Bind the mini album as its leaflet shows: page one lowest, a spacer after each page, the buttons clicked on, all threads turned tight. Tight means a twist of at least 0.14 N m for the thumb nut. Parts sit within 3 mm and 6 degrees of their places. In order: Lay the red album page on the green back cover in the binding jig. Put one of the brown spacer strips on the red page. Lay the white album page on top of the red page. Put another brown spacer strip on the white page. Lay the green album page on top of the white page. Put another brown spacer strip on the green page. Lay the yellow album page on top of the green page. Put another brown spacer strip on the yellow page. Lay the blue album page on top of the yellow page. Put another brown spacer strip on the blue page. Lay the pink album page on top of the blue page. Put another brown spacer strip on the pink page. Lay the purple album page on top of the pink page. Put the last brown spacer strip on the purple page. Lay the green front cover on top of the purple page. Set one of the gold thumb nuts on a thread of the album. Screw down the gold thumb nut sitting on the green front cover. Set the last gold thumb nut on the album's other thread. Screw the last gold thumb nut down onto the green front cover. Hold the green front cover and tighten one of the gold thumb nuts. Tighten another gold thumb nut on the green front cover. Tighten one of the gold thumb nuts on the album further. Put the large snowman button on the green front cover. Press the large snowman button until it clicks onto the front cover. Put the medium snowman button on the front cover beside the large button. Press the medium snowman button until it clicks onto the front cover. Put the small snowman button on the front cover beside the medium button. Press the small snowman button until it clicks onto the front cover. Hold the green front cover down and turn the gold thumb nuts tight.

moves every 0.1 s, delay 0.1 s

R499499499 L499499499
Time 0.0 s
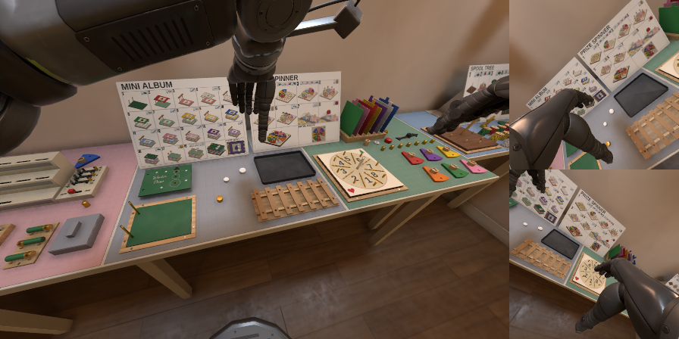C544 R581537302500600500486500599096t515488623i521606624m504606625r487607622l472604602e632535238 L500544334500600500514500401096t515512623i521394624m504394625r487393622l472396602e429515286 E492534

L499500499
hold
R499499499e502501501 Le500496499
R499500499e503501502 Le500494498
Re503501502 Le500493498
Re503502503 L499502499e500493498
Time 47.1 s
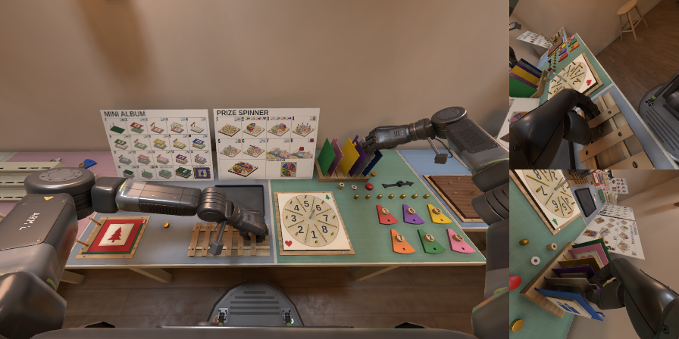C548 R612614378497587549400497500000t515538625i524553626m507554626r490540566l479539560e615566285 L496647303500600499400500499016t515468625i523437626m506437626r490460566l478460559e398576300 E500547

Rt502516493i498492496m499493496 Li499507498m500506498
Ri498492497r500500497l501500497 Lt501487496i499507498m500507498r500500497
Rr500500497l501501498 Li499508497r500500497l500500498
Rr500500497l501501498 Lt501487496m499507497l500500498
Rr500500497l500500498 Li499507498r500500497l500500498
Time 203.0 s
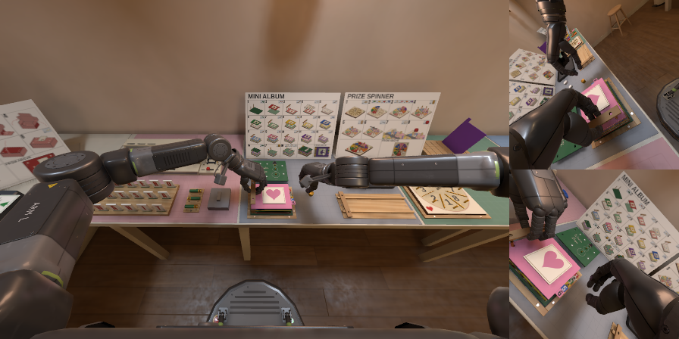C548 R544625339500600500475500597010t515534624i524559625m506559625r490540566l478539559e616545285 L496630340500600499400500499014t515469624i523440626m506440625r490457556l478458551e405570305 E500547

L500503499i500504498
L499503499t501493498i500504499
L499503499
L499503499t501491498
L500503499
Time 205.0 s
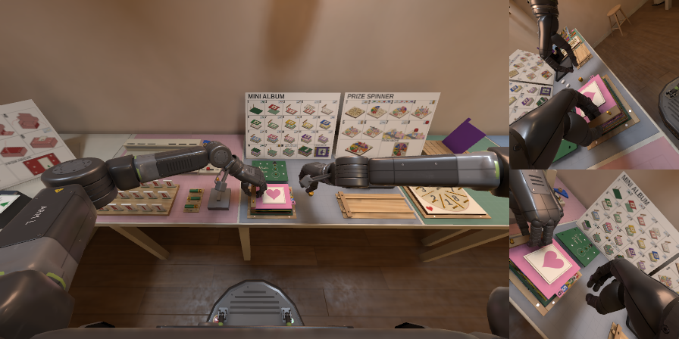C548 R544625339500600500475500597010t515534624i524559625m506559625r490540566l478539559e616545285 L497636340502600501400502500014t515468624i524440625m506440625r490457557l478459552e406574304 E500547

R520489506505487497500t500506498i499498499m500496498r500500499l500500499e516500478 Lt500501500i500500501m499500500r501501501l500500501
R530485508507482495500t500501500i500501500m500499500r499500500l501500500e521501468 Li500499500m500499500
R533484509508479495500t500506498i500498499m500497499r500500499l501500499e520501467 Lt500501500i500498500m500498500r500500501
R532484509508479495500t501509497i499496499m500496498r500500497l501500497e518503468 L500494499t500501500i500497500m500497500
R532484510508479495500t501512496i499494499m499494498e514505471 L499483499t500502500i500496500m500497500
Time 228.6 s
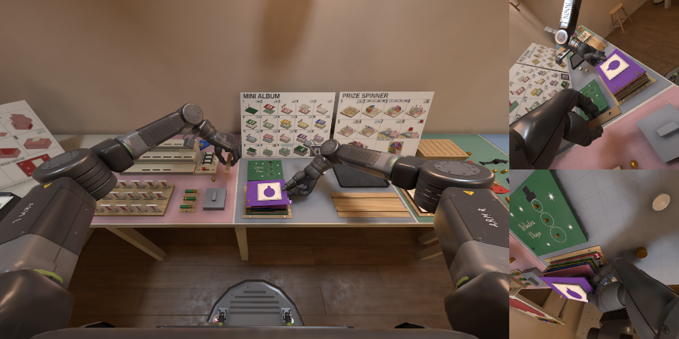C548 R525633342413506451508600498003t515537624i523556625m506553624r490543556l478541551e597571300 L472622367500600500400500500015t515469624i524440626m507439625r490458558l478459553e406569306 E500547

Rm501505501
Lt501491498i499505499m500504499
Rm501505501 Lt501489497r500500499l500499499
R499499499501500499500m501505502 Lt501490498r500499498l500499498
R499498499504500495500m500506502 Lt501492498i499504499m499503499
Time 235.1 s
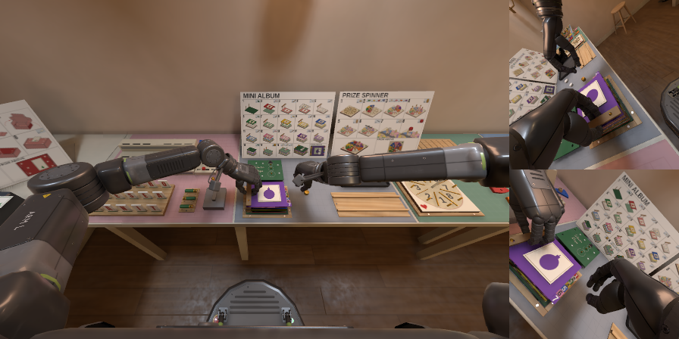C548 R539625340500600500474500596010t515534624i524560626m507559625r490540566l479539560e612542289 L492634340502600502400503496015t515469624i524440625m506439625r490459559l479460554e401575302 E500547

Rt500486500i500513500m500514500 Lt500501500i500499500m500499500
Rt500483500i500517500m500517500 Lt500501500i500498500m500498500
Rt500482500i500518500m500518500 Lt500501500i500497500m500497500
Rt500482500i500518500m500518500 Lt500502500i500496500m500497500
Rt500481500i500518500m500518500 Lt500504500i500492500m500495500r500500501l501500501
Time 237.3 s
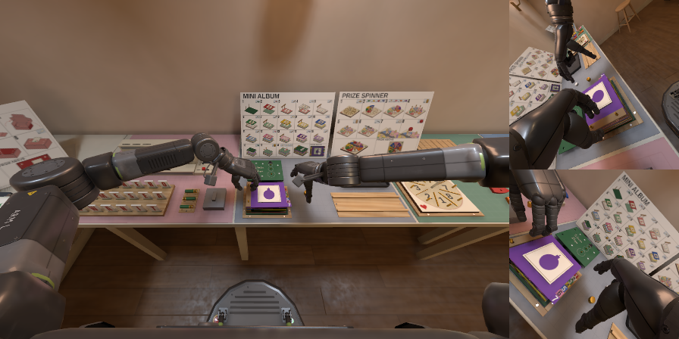C548 R539625340500600500474500596096t515488623i523606624m507607625r490540566l479539560e612542289 L487625341502600502401502486027t515475625i524432625m506432626r490460566l479461559e396570300 E500547

R498495500 L470485506499484501500
R495480504500501500500 L470487507499484501500
R490468510500503500500 L469487507499483501500
R481474519500505500500e479483516 L470487507499483500500e482488486
R473487527500507500500e467488526 L473489506499485500500
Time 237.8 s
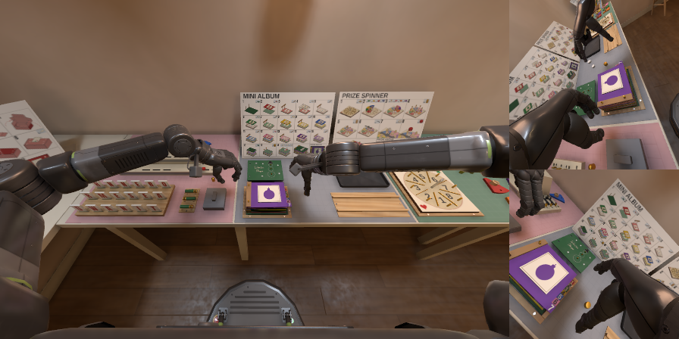C548 R536616344500600500477500597096t515488623i523606624m507607625r490540566l479539560e611538290 L473619345500600501409501459027t515475625i524432625m506432626r490460566l479461559e387565294 E500547

R468494533500508500500 L483493504499491501500
R468497533500508500500 L495498500
R469498532500508500500
R469498531501508500500
R469498532501508500500
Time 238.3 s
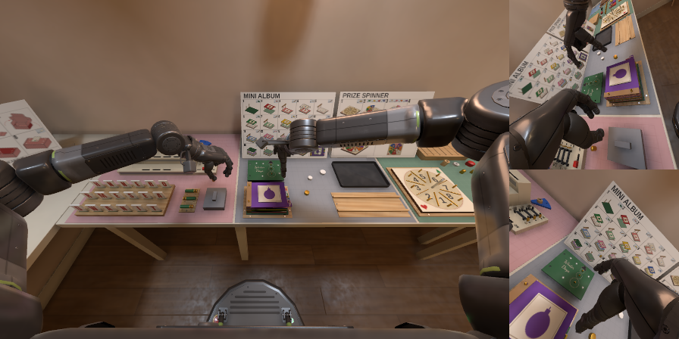C548 R519614361500600499491501600096t515488623i523606624m507607625r490540566l479539560e591536304 L467617346500600499414500449027t515475625i524432625m506432626r490460566l479461559e383562290 E500547

R472498529501507500500e460504516
R483498517501505500500
hold
hold
hold
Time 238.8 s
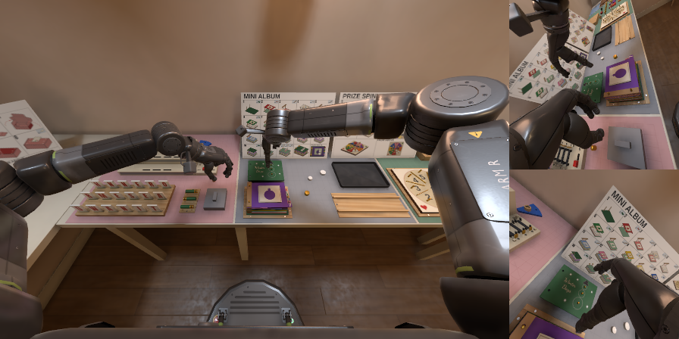C548 R510614371500600499500501600096t515488623i523606624m507607625r490540566l479539560e576538311 L467617346500600499414500450027t515475625i524432625m506432626r490460566l479461559e383562290 E500547

hold
hold
R501499500
hold
hold
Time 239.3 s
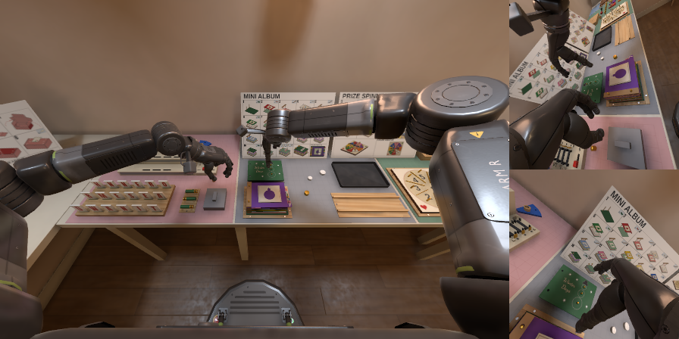C548 R510614371500600500500500600096t515488623i523606624m507607625r490540566l479539560e576538311 L467617346500600499414500450027t515475625i524432625m506432626r490460566l479461559e383562290 E500547

hold
Rt500499499i500502499
R501499499t500492497i500509496m499505497r499501505l500500502
Rt499485492i499516490m498513492r498511531l500501518
Rt500480487i498520485m498518487r494547548l496523541
Rt502483487i498514489m498518487r497578536l492566536
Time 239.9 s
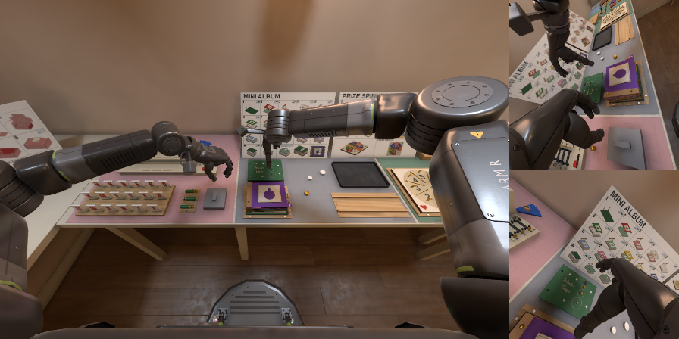C548 R510614371500600500500500600096t514474616i522620615m505618618r488551598l479540580e576538311 L467617346500600499414500450027t515475625i524432625m506432626r490460566l479461559e383562290 E500547

Rt502490490i499510491m499512490r499574510l488581508
Rr502544492l491562484
Rt498499498r502517492l499528480
Rt499500500i500499500m500500501r501507497l503506494
R501510503t499504505i500495505m500495505r500499503l504498503
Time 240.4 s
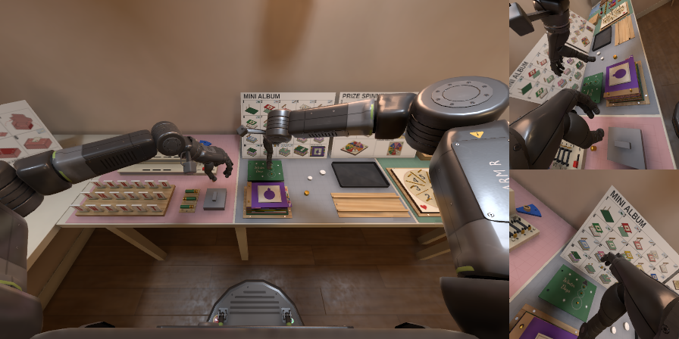C548 R510614371500600500500500600096t515464606i522630607m504630608r488627607l469624585e576538311 L467617346500600499414500450027t515475625i524432625m506432626r490460566l479461559e383562290 E500547

R500527510
R499538513t500505505m500494505r500495504l501496504
R499540513t500504503i500495504m500495503r500497502l501498502e486527506
R500536509t500504502e488522504
R500529504m500498501r500499501e492520502
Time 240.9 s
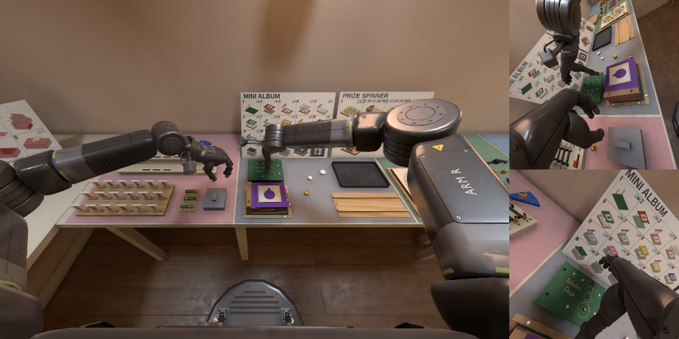C548 R510631377500600499500501600096t515470613i521623613m504623615r488623611l471619591e572548313 L467617346500600499414500450027t515475625i524432625m506432626r490460566l479461559e383562290 E500547

R501519501t500500499i500498501e495514501
R501508499t500504502i500496502m500498501
Rt500500501i500499501m500501500
Rt500502501i500498501m500499500
Rt500505503i500496502m500498501
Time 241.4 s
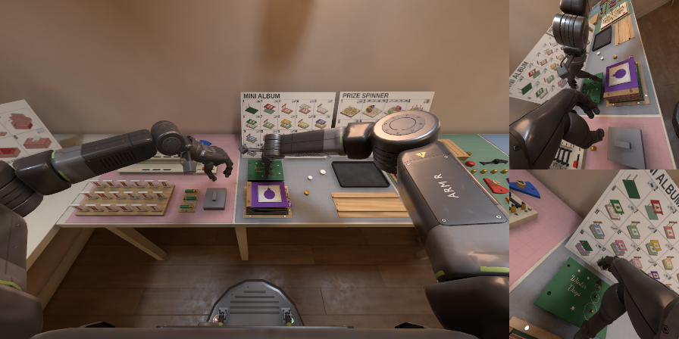C548 R510638378500600500500500600096t515473614i521619616m504621616r488622612l471618591e569553314 L467617346500600500414500450027t515475625i524432625m506432626r490460566l479461559e383562290 E500547

R501504499t500499499i500501499m499500500
R501512499t500498499m500501500
R501515499
R501512499
R500509499
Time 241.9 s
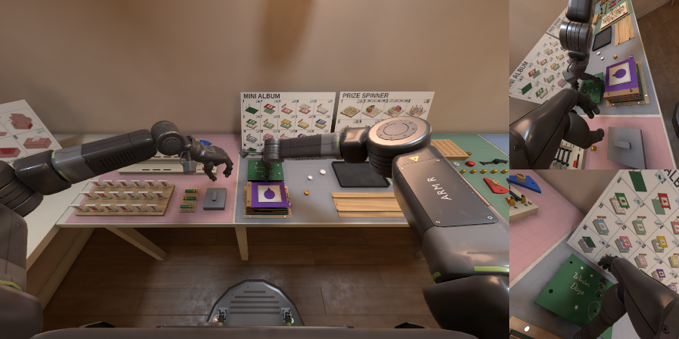C548 R510643378500600500500500600096t515473614i521620615m504621616r488622612l471618591e568557314 L467617346500600499414500450027t515475625i524432625m506432626r490460566l479461559e383562290 E500547

R500509499
R501506499
R501502499
hold
hold
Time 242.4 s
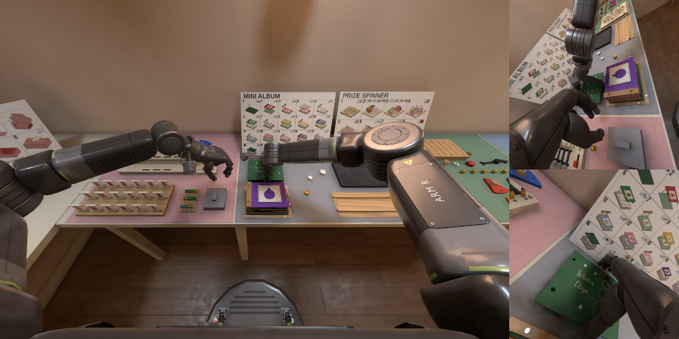C548 R510646378500600500500500600096t515473614i521620615m504621616r488622612l471618591e568560314 L467617346500600499414500450027t515475625i524432625m506432626r490460566l479461559e383562290 E500547

Rt500503502i500498502m500497502r500496503l500498502 L500508499
Rt500509506i500492506m500491506r500490506l500493506 L500517499
Rt500511507i500489508m500489508r500488507l500490508 L501513499
Rt500504502i500499500m500500499r500496503l500495504
Rt500506501i500498499m500501498l500498502
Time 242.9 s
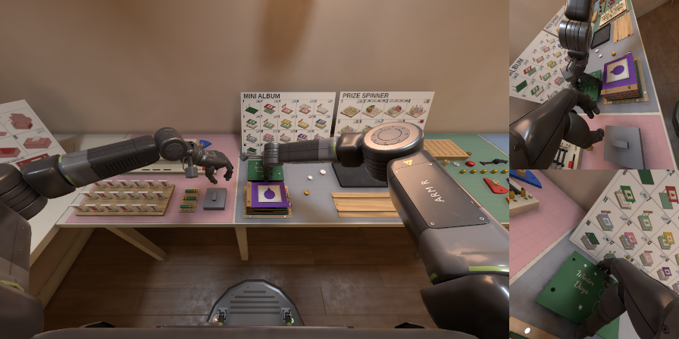C548 R510646378500600500500500600096t515480619i521614620m504614622r488613618l471610598e568559314 L467622346500600499414500450027t515475625i524432625m506432626r490460566l479461559e384564290 E500547

Rt500510503i500497500m500500498r500499500
Rt500511503i499495502r500496501
R501498500i499494503
R501494499t499511503i500491504m500495503l500497502
R501488499m500495502r500497501e501490500
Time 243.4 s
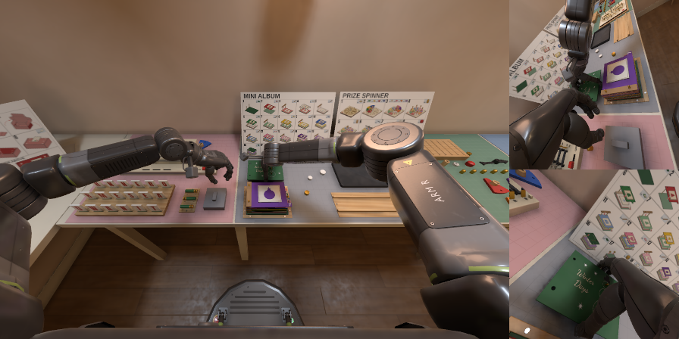C548 R510646378500600500500500600096t516483620i521614619m504614620r488614618l471609599e568559314 L467622346500600499414500450027t515475625i524432625m506432626r490460566l479461559e384564290 E500547

R501481499t499512503
R500475499
R501465498m500498500
R501455495e509472498
R501458481e515471495
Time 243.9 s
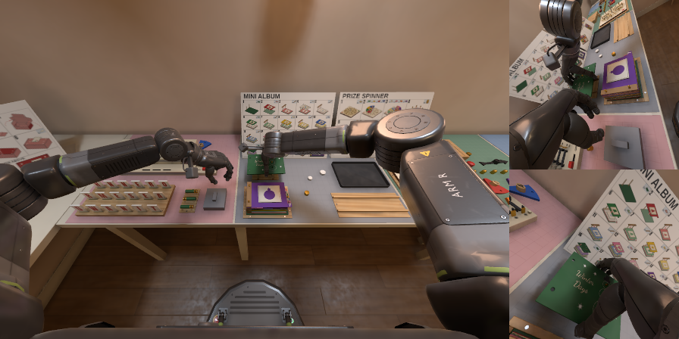C548 R510630377500600500500500600096t515483620i521614620m504614620r488614618l471607600e571549313 L467622346500600499414500450027t515475625i524432625m506432626r490460566l479461559e383564290 E500547

R501469465e516475494
R500484455e515483494
R500495450e513491495
R501501449e511495496
R501502450e509497497
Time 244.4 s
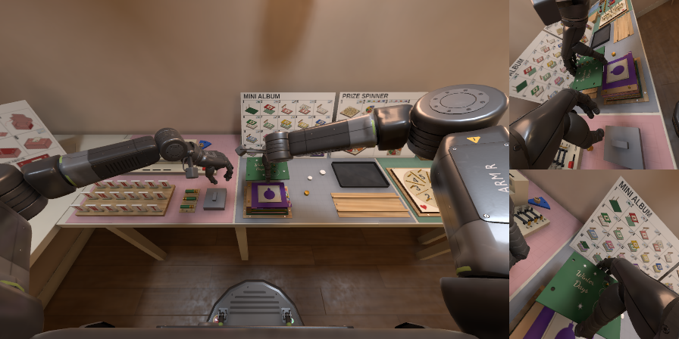C548 R510622357500600500500500600096t516484620i521614620m504614620r488614618l471607600e578541311 L467622346500600499414500450027t515475625i524432625m506432626r490460566l479461559e383564290 E500547

R501506456r500496502e504501499
R500511465
R500516480
R500517492m500496501r501494502
R501511498
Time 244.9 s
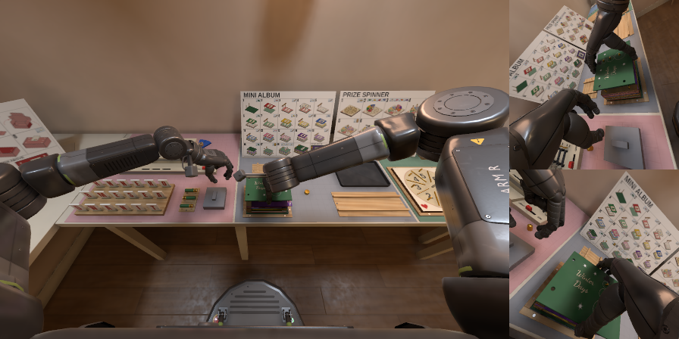C548 R510627340500600500500500600096t516484620i521614620m504614620r487614618l471607600e580541310 L467621346500600500414500450027t515475625i524432625m506432626r490460566l479461559e383564290 E500547

hold
hold
R501499499
hold
hold
Rt498511503m500497501 L501499499
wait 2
R500501499501499501500
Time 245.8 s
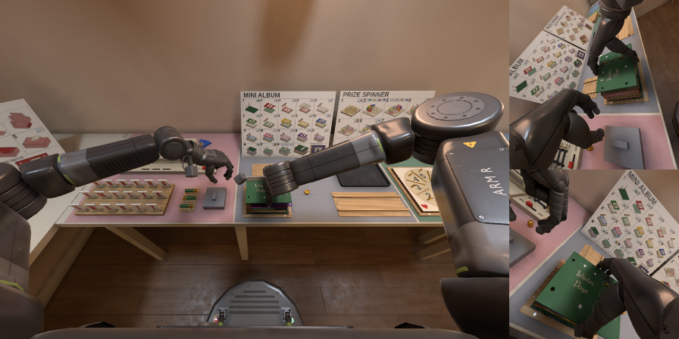C548 R510629339500600500500500600096t515483620i521613620m504614620r488613618l471607600e580544310 L467621346500600499414500450027t515475625i524432625m506432626r490460566l479461559e383564290 E500547

R500502498501499502500
R501503498501499503500 L501499499
R501503498501499503500
R501504498
R501504499
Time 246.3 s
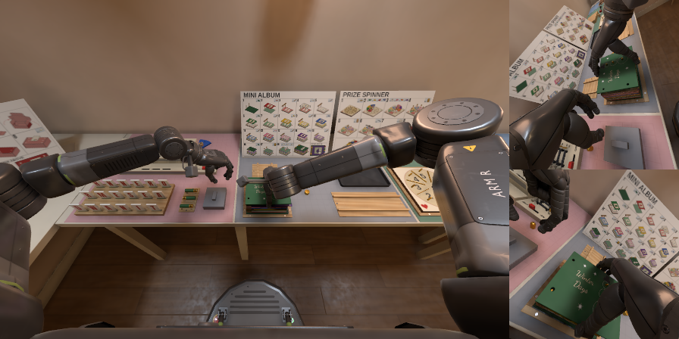C548 R509631339496600501498499600096t515483620i521613620m504614620r488613618l471607600e582546310 L467621346500600500414500450027t515475625i524432625m506432626r490460566l479461559e383564290 E500547

R500504500
R500504499
R501504499
R501503499
R501502499
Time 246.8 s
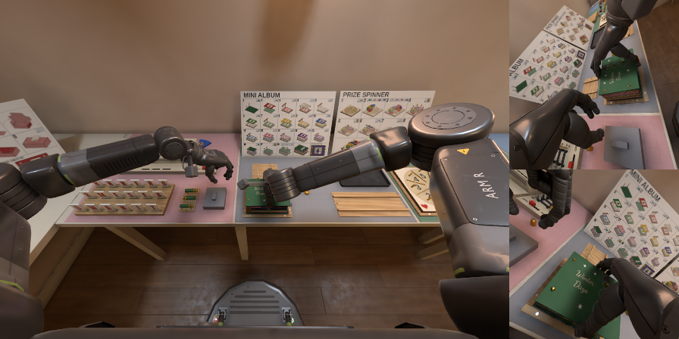C548 R510634339496600501498499600096t515483620i521613620m504614620r488613618l471607600e582548310 L467621346500600499414500450027t515475625i524432625m506432626r490460566l479461559e383564290 E500547

hold
hold
hold
R500498499501500500500
R500498500501500499500e495496501
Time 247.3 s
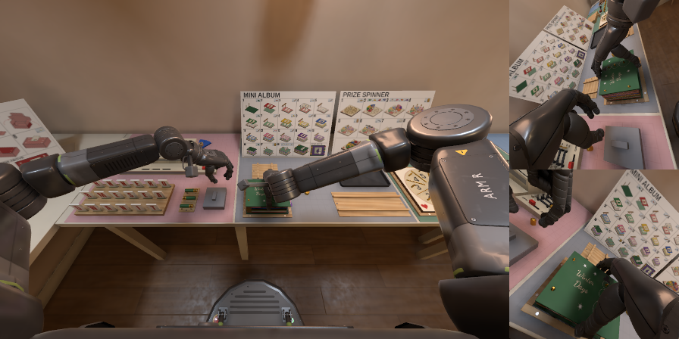C548 R510634339496600502498498600096t515483620i521613620m504614620r488613618l471607600e582549310 L467621346500600499414500450027t515475625i524432625m506432626r490460566l479461559e383564290 E500547

hold
hold
hold
hold
R501499499t498509502i500494502m500499500r500495502
Rt499503501i500498501r500498501
